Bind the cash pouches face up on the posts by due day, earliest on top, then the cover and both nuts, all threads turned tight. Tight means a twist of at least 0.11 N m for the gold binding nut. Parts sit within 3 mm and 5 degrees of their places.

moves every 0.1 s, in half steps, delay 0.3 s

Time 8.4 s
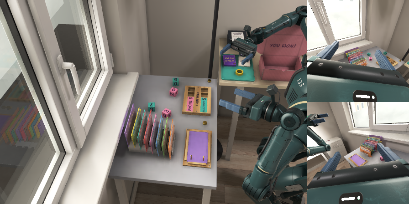C542 R584705552429507430429499571110e690693625 L558674451421507560560527575110e585742403

hold
R500496500 L500496500
R500482500e500482500 L500482500e500482500
R500466500e500466500 L500466500e501468502
R500454500e500456500 L500456500e500456500
R500448500e502450499 L500448500e498446492
R500454500e502454499 L500452500e499450494
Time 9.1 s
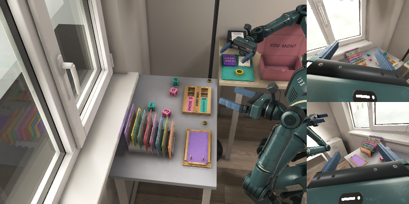C542 R584701552429507430429499571110e690689625 L558670451421507560560527575110e585738403

R500460500e500460500 L500458500e501458497
R500462500e500462500 L500462500e501464502
R500460500e500460500 L500462500e501462502
R500464500e500462500 L500464500e500466504
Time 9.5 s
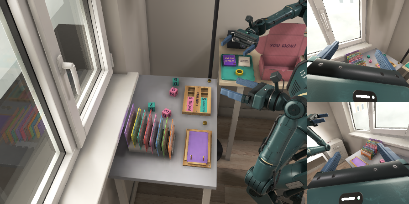C542 R584690552429507430429499571110e690679625 L558659451421507560560527575110e585727401

R500474500e499470503 L500474500e500476512
R500488500 L500488500
hold
L500500500
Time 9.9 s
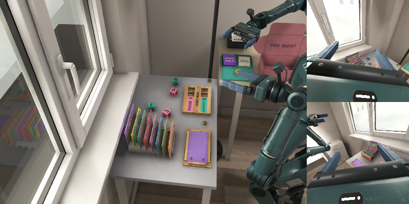C542 R584683552429507430429499571110e690671625 L558652451421507560560527575110e585719403

hold
hold
hold
R500500500 B502502506
B506506516
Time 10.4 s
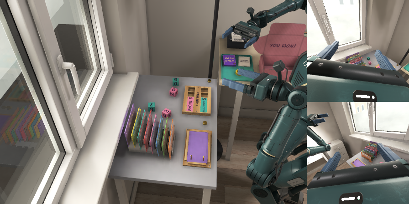C542 R584682552429507430429499571110e690670625 L558652451421507560560527575110e585719403

B511511528
B515515539
B518518549
B520522558
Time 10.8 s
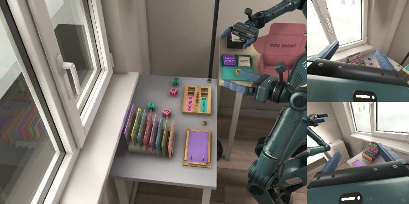C542 R579682547433507427426499568110e680670625 L557651445418507557556528578110e586719398

B523525565
B525527570
B526528574
B526529576
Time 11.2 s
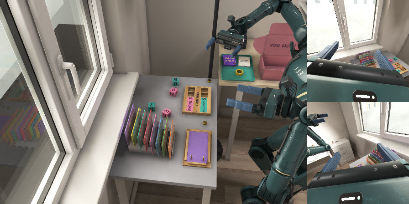C542 R559682525446507416416499554110e645670619 L555651420409507542542528587110e592719379

B526529577
B526529575
B525527571
B523525566
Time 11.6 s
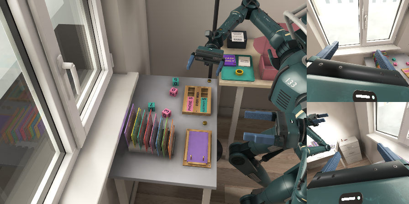C542 R538682490467507406405499533110e601670601 L559652387402507519521527594110e604719355

B521523560
B519520552
B515516542
B511511532
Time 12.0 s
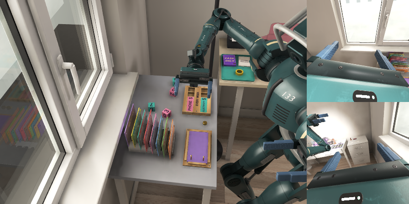C542 R528682455487507401401499513110e566670577 L569652359400507499501527596110e620719338

B507507521
B504503509
hold
hold
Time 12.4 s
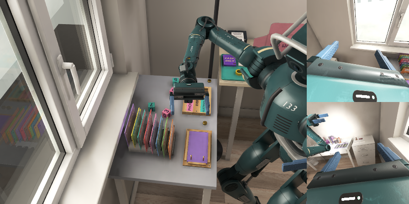C542 R525682437498507400400499502110e551670563 L577652346401507488491527596110e629719330

hold
hold
hold
hold
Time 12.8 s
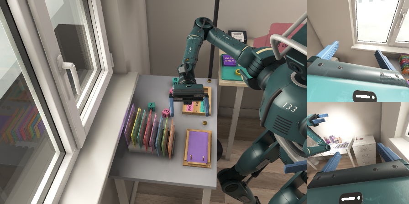C542 R525682437498507400400499502110e550670563 L577652346401507488491527596110e629719330

R492510509498510501460 L490512503500506496460
R481520520495520503460 L479524507501512493460
R477526532495524503460 L472534511500516491460
R477526541496524505460 L469540515499518489460
R479526544496522505460 L468544516500518488460
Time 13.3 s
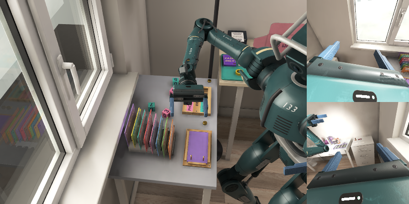C542 R523685439491505401400498509096e551675565 L574654347401510493496527596095e628721331

R480532557498524505460 L460554523500518488460
R481538584501524506460 L447574532499522487460
R485538607506522506460 L439588539501524486466
R490534609510516506464 L441588542499522487500
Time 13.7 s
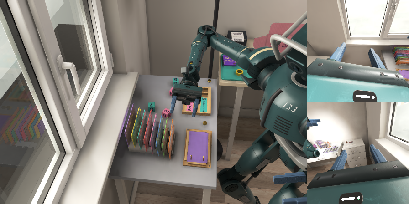C542 R518691449473502404404495527060e559687573 L567664350402518506511527596059e626728335

R496532603514512504500 L446584542500518488500
R498536602519508501500e596482528 L449582545501516490500e501546546
R499538599525502500500 L454580549500514491500e503544546
R494544602536496495500 L456584557500514491500e509542548
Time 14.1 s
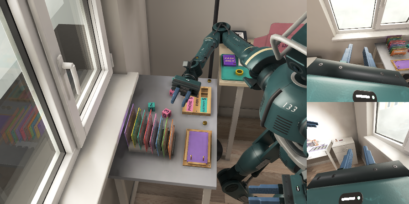C542 R516698473459507409409488540024e582686584 L553684360407528522530525592025e626740345

R489556603550490488500 L459588562500514491500e514540549
R479566601559484478500 L464590571501514490500e517538550
R472572596562480472500 L472588576501514490500e519534549
R464574594558482469500 L482586582500516491500e523530549
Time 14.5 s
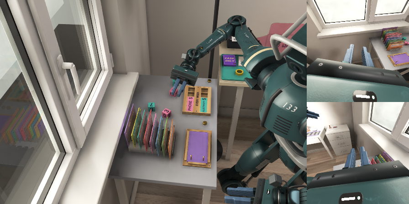C542 R515708496463533413407482533015e596680587 L544703372412534533541523588025e628750356

R460572592549488468500 L488584585500516491500e525526548
R457570582523494471500 L497580589500516488500e526522545
R452568569496498477500 L506578591500516488500e526518543
R447568541474500487500 L516574594500518488500e530516541
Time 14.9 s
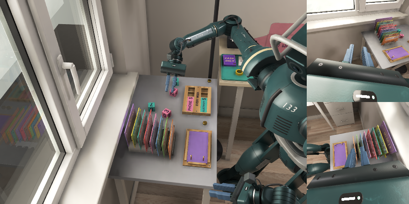C542 R508724517485573433401494515015e584683585 L539723390419540543553519583025e633757367

R446566514460504495500 L527570597500520488500e528514537
R456568488465504499500 L536566597499522487500e527510531
R472568470479502503500 L543564595500524484500e524506526
R487556461490502503500 L539566588499528482500e515504522
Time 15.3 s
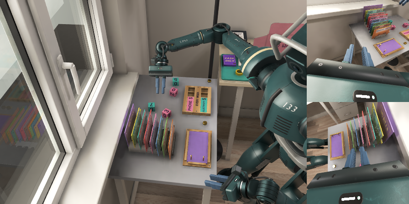C542 R496739528493563422401508515015e573692581 L542740412429547553565514574025e639761376

R497542463 L530570582500528484500e501504518
R501526474 L513572568501524486500e493506516
R500512484 L498570554500518488500e486504515
R501504493 L489560538501512493500e487502514
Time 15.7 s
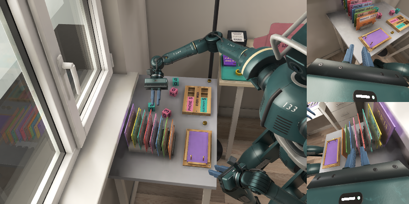C542 R493752521492554416401508515015e568698577 L550755432447554565580505560025e642762382

L489546525
L492528514
L495516507
hold
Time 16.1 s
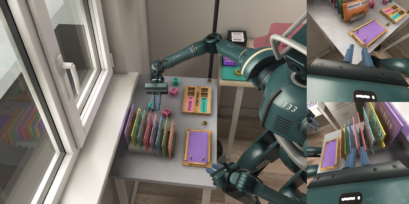C542 R493753518492555417402508515015e568699577 L549768441457557570585500552025e640763385

L500502500
L500500500
hold
R500502500
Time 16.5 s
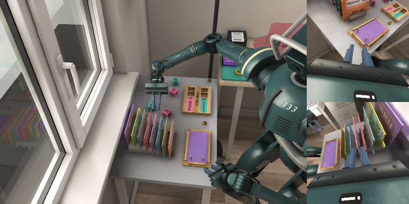C542 R493753518492555417402508515015e568699577 L549770442457557570585500552025e640763386

R501506493499500498500
R501514486
R501524474
R500528463499500498500
R499524466
R498516476
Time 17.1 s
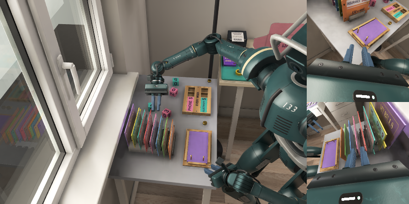C542 R493755516492554416402509515015e567701576 L549770442457557570585500552025e640763386

R499508489
hold
hold
R500498500500500500485
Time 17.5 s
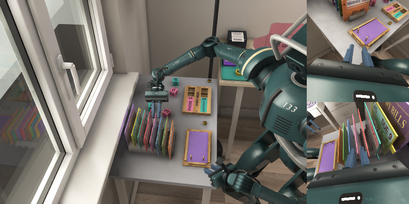C542 R493760510493554416402510515015e565703574 L549770442457557570585500552025e640763386

hold
hold
hold
R500500500
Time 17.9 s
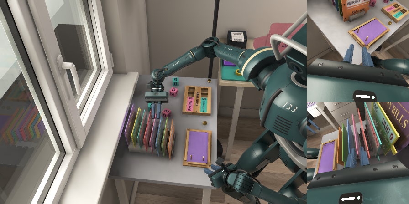C542 R493760510493554416402510515004e565703574 L549770442457557570585500552025e640763386

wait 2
R497484499
R497462499
R496432500502500499500
R495414503501500497500
